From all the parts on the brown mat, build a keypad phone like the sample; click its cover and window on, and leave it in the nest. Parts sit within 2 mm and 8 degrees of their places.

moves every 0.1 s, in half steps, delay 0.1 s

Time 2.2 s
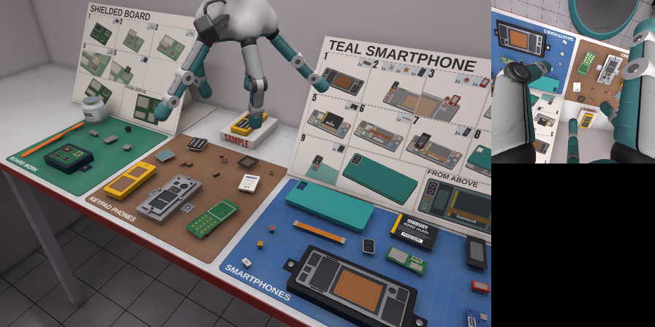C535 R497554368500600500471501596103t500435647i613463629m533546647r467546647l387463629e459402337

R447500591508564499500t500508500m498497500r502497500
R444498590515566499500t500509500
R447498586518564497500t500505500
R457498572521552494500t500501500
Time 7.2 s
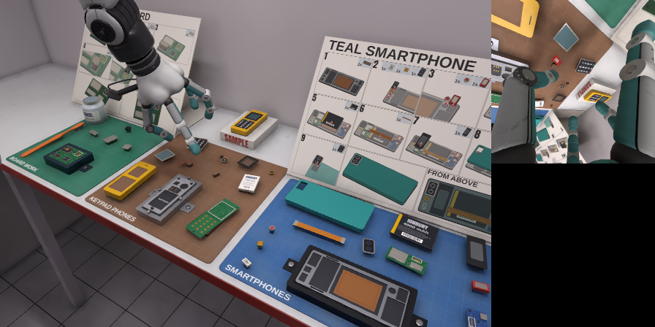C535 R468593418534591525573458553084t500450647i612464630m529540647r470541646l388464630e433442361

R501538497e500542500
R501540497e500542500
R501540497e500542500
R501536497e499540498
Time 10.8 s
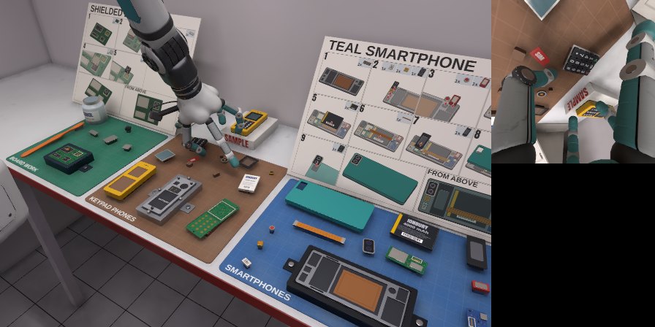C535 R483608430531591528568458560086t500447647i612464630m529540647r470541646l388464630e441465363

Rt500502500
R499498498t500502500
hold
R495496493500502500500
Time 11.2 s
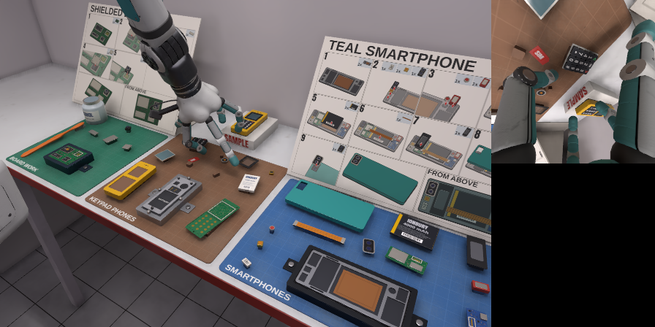C535 R483607430531591528568458560084t500450647i612464630m529540647r470541646l388464630e441464362

R490496491500504500500
R482498486500508500500
R473500480500510500500
R470500477502510499500
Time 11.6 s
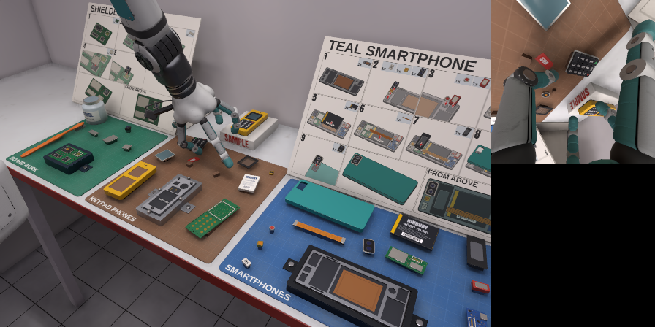C535 R480607428532591527571458557084t500450647i612464630m529540647r470541646l388464630e440463362

R472504476500510500500
R478506483500510500500
R487508488
R493510492500502500500
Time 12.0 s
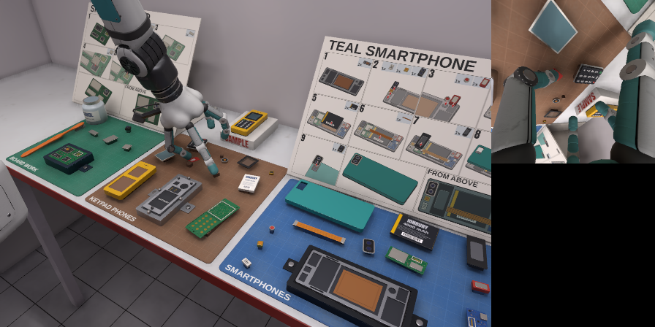C535 R475608424535590525574457552084t500450647i612464630m529540647r470541646l388464630e436462362

R498510494
hold
R501502497
R504502499t500499500
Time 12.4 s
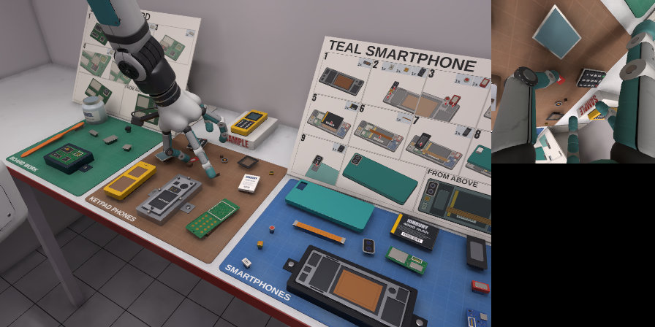C535 R474610423535591524575458551083t500451647i612464630m529540647r470541646l388464630e436463363

R507500502
R511500507t500498500
R517500511502496499500
R522500513502494499500t500498500
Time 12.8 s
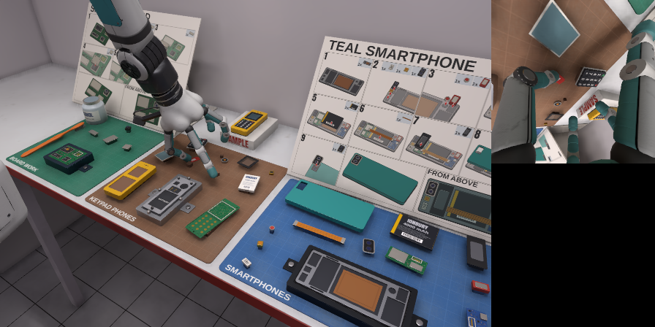C535 R476610424534591525574458552084t500451646i612464630m529540647r470541646l388464630e437463363

R525500516499492498500t500498500
R526500518499492498500
R526500518502492499500t500498500
R525500514502492499500
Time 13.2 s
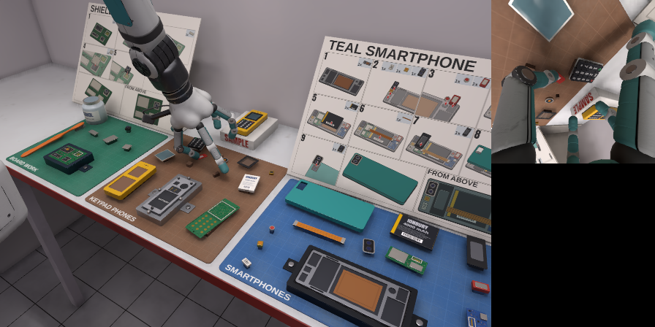C535 R481610428533591526571458556084t500450646i612464630m529540647r470541646l388464630e440465364

R522500513502494499500
R514500510501496497500t500498501
R511498507
R506496504
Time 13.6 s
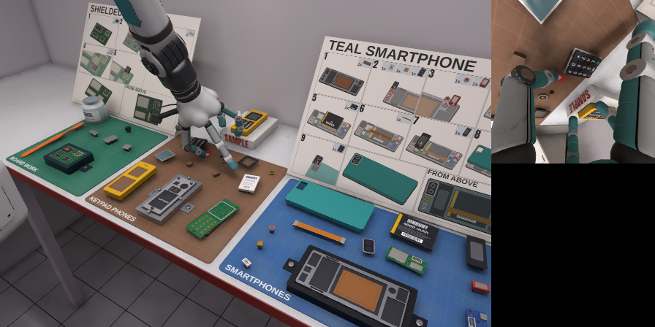C535 R483610429532591527569458559084t500450646i612464630m529540647r470541646l388464630e441466364

R503494503
R503488501t500499501
R503482501
R500484500t500501500
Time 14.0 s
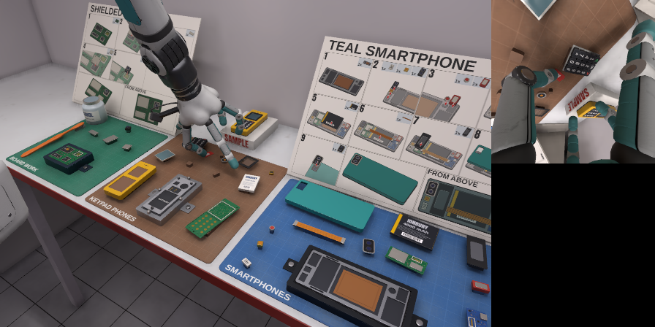C535 R484608430532591528569458559085t500448647i612464630m529540647r470541646l388464630e441465363

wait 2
Rt500501500
hold
R501498497
R501496497
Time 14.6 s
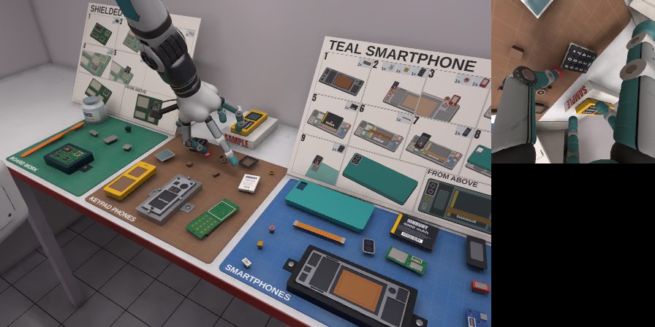C535 R483607430533590528569457558084t500450647i612464630m529540647r470541646l388464630e441464363

R499494498499500503500
R499488496497500503500
R498484494496500506500
R498484494494500507500t500504500i501500499m498497500r502498501l499500499
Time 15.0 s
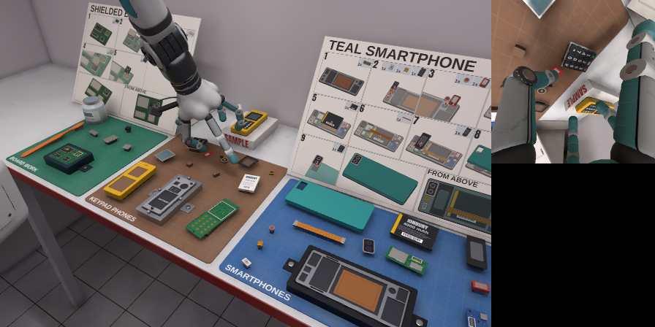C535 R483606430531591526570459559084t500450647i612464630m529540647r470541646l388464630e441463362

R498490494493500509500t500508498m496494497r504495500
R495496493492500512500t500510494m494491493r506492496
R495498493490498512500t500511490m493491490r507491492
R495498493489498511500t500511488m494492489r506491489
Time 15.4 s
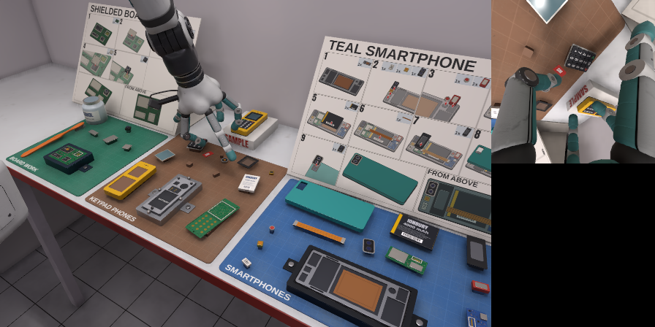C535 R482604429524595521572468561067t500459643i611464631m524533642r475535644l389464631e441462361

R493498494492500512500t500511491i502499498m494492492r506492490l498499498
R493500494492500512500t500509496m494492496r506492494
R495498493492498512500t500506499m494491499r506491497
R495500493489498511500m497495500r505492499
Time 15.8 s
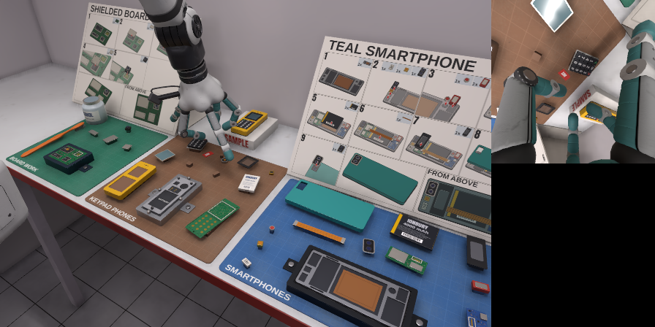C535 R481604427516598515574478564042t500472633i612464630m517523633r483524634l388464630e442463361

R496502495491500510500t500502499m497496499
R493510494492500512500t500504499
R495516493492500512500t500501498i499500500m497496498r503496498l501500500
R495524493491498510500t500501500i500500499m499499500r501500500l500500499
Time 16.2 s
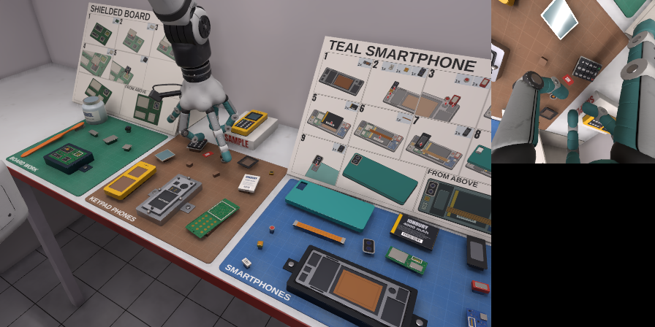C535 R479606426508599508575489565030t500476632i612464630m513518633r487518633l388464630e444465362

R496530495491498510500r501500500
R496532495493500509500t500504498i501500499m499498498r502498498l499500499
R498528494494500507500t500501500i504499496m501501500r499501500l496499496
R499520496497500503500t500501501i502499498l498499498
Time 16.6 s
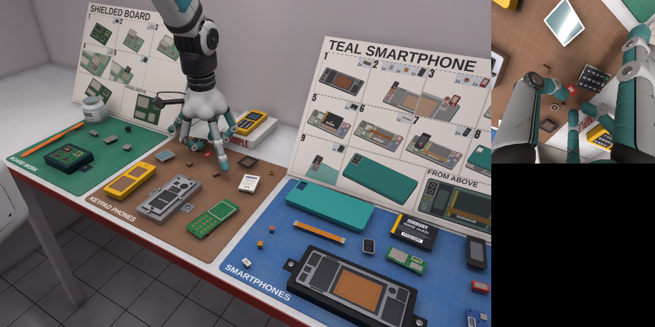C535 R478612425502600502575498566026t500478631i608465633m512516632r489516632l392465633e447471365

R499512496499500503500t500500502
R499504498
R499502498
Ri504499496
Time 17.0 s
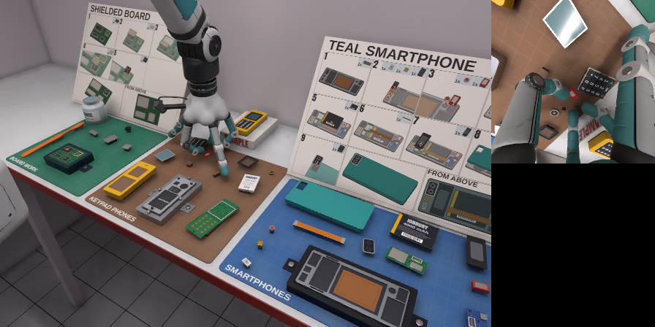C535 R478615425500600500575500566028t500478633i608465634m513518632r487518632l392465634e448474367

hold
Ri503499498
Ri505499496l496499496
Ri504499496
R500496500i503499497l497499498
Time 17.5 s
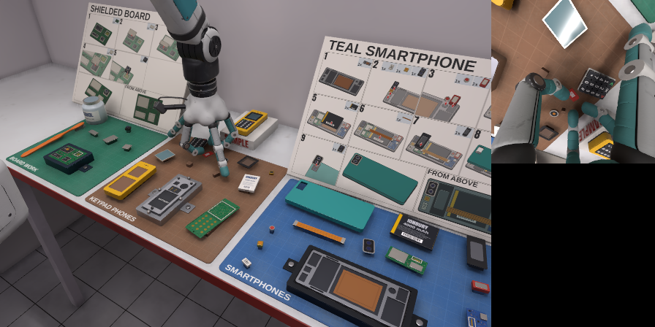C535 R478615425500600500575500566028t500478633i610464632m513518632r487518632l392465634e448474367

Rl495498496
R499498498l496499496
Rl497499497
hold
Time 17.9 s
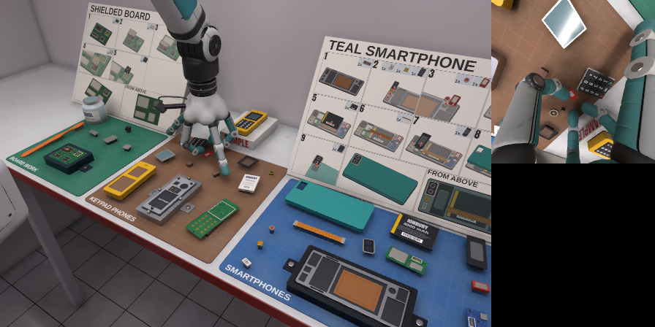C535 R478615425500600501575500566028t500478633i613464629m513518632r487518632l389464631e448474367

R499500498l496499496
R499506498l497499497
R499514498500498500500l497499497
R499514498
